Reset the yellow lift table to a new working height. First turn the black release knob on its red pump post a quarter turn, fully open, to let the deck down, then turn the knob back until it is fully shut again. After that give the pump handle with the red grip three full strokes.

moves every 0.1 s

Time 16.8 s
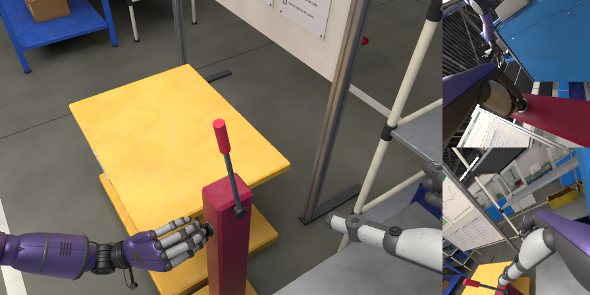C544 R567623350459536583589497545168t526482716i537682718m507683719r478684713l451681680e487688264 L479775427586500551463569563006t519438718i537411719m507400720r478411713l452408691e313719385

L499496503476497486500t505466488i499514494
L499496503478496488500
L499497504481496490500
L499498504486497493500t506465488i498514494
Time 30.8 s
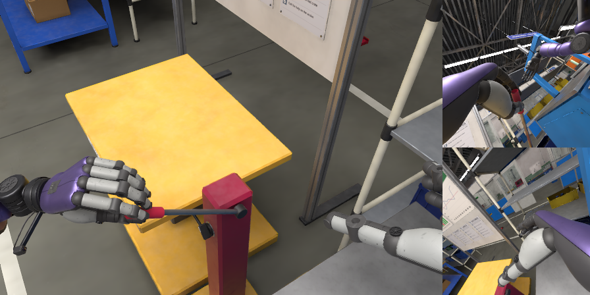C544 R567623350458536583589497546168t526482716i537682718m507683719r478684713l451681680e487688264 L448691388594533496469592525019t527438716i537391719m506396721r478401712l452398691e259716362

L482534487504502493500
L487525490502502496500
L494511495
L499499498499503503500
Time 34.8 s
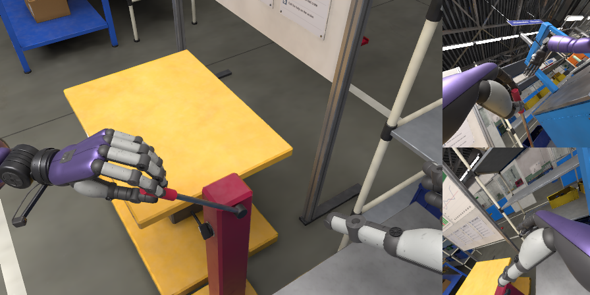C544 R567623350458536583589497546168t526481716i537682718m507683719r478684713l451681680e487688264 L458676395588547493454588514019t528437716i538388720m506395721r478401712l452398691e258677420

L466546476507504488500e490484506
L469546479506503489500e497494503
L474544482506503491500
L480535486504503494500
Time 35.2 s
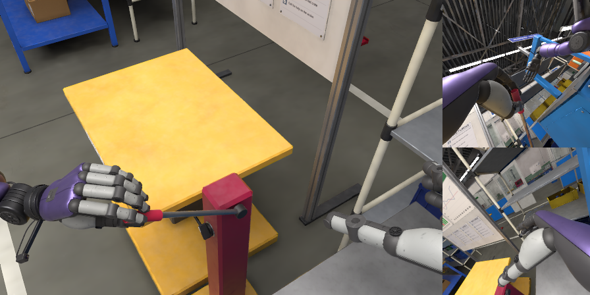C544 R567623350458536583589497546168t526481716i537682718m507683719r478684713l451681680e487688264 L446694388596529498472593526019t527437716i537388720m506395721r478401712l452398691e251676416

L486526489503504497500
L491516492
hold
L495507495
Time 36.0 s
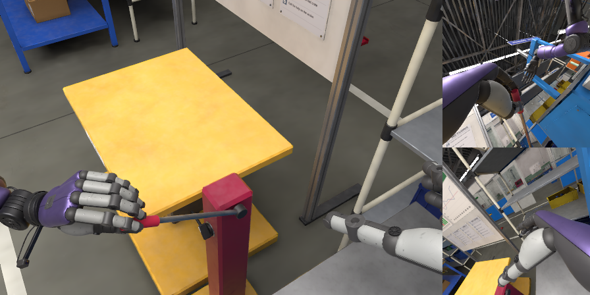C544 R567623350459536583589497545168t526481716i537682718m507683719r478684713l451681680e486688264 L445697387596529496473592527018t527437716i537390720m506395721r478401712l452398691e251676416

L507484503497502506500
L512475506495502508500
L518467510493502510500
L523463513492501511500
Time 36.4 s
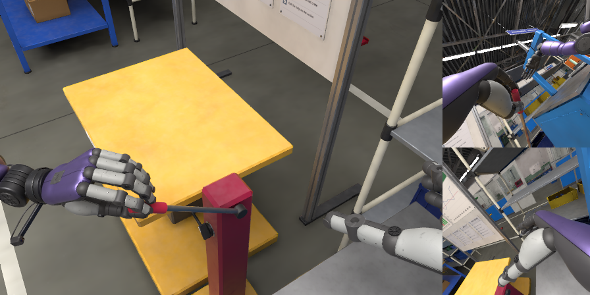C544 R567623350459536584589497545168t526481716i537682718m507683719r478684713l451681680e486688264 L452684391590543492459589519018t527437716i537390720m506395720r478401712l452398691e253672421

L526462515492501511500
L528464516492501510500
L530466517492500508500
L530469518492500508500e548501520
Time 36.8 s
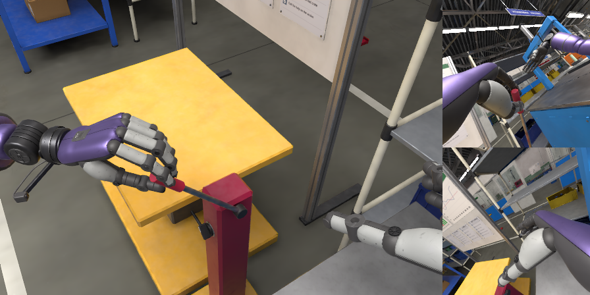C544 R567623350459536584589497545168t526482716i537682718m507683719r478684713l451681680e486688264 L465669400580558486442581509018t527437716i537390720m506395720r478401712l452398691e266670429

L532471519493500508500e554514511
L535473520493500508500e562524503
L536475521492499508500e569528497
L536478521492499507500e574530492
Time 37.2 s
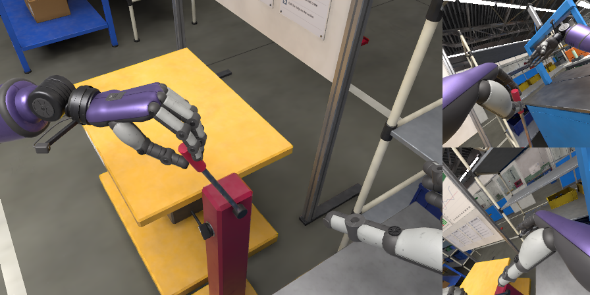C544 R567623350459536584589497545168t526481716i537682718m507683719r478684713l451681680e486688264 L480658410567571478428569501018t528437716i537390720m506396720r478401712l452398691e291676433

L535481520493499506500e574525490
L533484519494499506500e566509495
L530487517495499504500
L521491511496498502500
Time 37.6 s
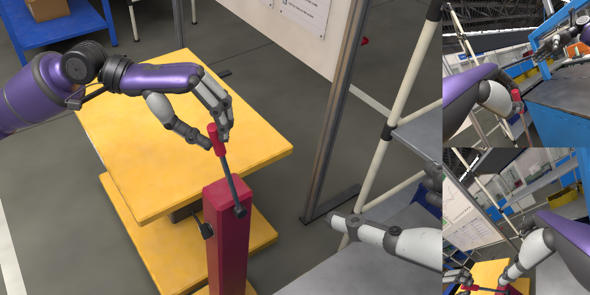C544 R567623350459536584589497545168t526481716i537682718m507683719r478684713l451681680e486688264 L494653419556577471418557495018t528437716i537390720m506396720r478401712l452398691e318676435

L512494505498498499500
L504497500
L499498497
hold
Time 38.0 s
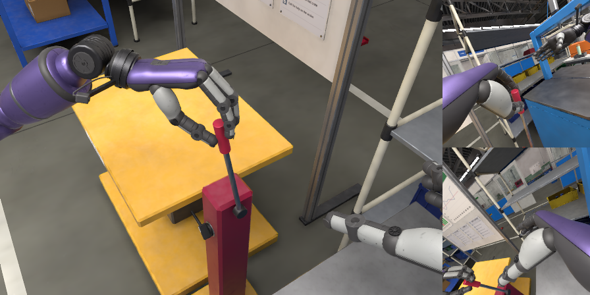C544 R567623350459536583589497545168t526481716i537682718m507683719r478684713l451681680e486688264 L496652420555578471417556494018t528438716i537391719m506397720r478401712l452398691e323674435

hold
L498497498t501481494i499513497m501508497
L498496498t500496499i500503499m500502499
L498495499t500501500i500499500m500499500r500499500l500499500
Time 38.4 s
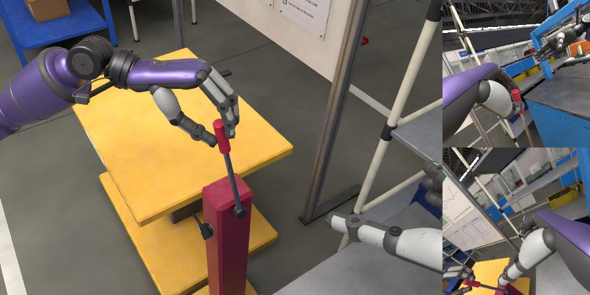C544 R567623350459536583589497545168t526481716i537682718m507683719r478684713l451681680e487688264 L496652420556578471418556494020t529439716i537389720m506396721r478401712l452398691e322675435

L498493500t500502500i500498500m500498500r500497500l500497500
L497488502t500503500i500498500m500496500r500496500l500496500
L496485504t500504499i500496499m500493499r500492500l500493500
L495480507t498514500i500487499m500484499r500481500l499482500
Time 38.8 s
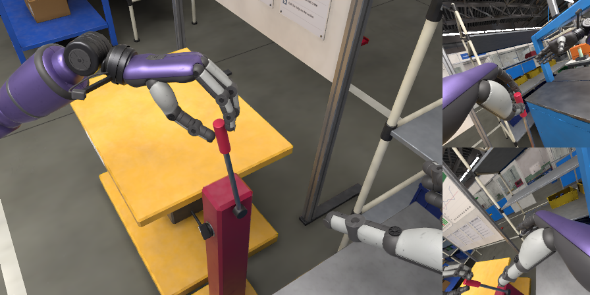C544 R567623350459536583589497546168t526481716i537682718m507683719r478684713l451681680e487688264 L496648421558576471419559493029t529444717i537386720m506392720r478396712l452393691e322674436

L493474510t498526500i499481499m501478499r500474500l500482501
L488467511t498519501i499483500l500478499
L484464511i500494501r500489500
L478464508t500501501i500501501l500492499
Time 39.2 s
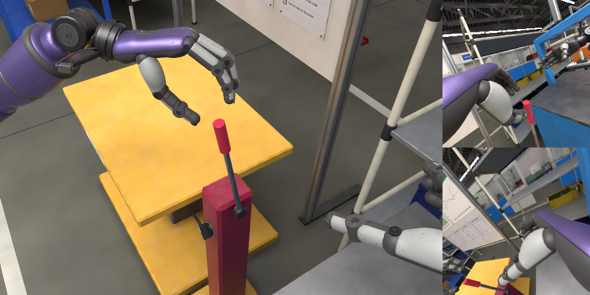C544 R567623350459536583589497546168t526482716i537682718m507683719r478684713l451681680e486688264 L492636426558576471420559493072t526467717i536367719m507370719r478370712l452367691e321668439

L475467505i500503500
L473475500
L474483496
L479490495
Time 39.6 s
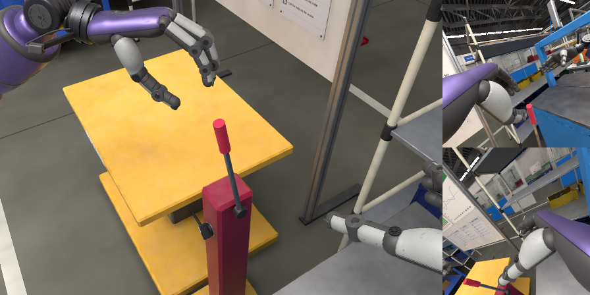C544 R567623350458536583589497546168t526482716i537682718m507683719r478684713l451681680e487688264 L480624426559576472420560493071t526467718i537370719m507370719r478369712l452365691e314663443

L486494495
L493498497
hold
hold
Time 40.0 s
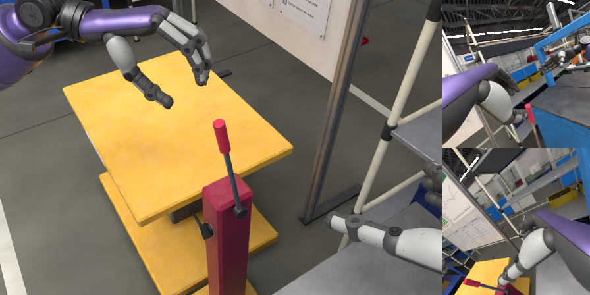C544 R567623350459536583589497545168t526481716i537682718m507683719r478684713l451681680e487688264 L477623426558576471420559493071t526467718i537370719m507370719r478369712l452365691e311662443

hold
hold
hold
hold
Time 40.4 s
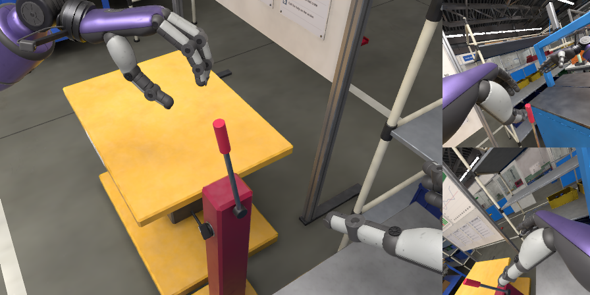C544 R567623350459536583589497545168t526481716i537682718m507683719r478684713l451681680e486688264 L477623426558576471420559493071t526467718i537370719m507370719r478369712l452365691e312662443

hold
hold
hold
hold
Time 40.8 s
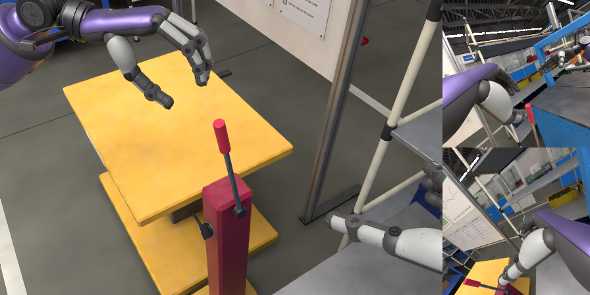C544 R567623350459536583589497545168t526481716i537682718m507683719r478684713l451681680e486688264 L477623425558576471420559493071t526467718i537370719m507370719r478369712l452365691e312662443

hold
hold
hold
hold
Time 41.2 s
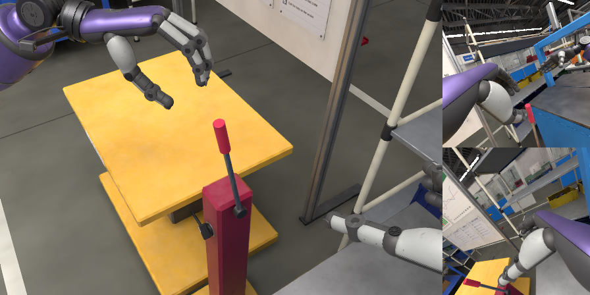C544 R567623350459536583589497545168t526481716i537682718m507683719r478684713l451681680e486688264 L477623425558576471420559493071t526467718i537370719m507370719r478369712l452365691e312662443

done
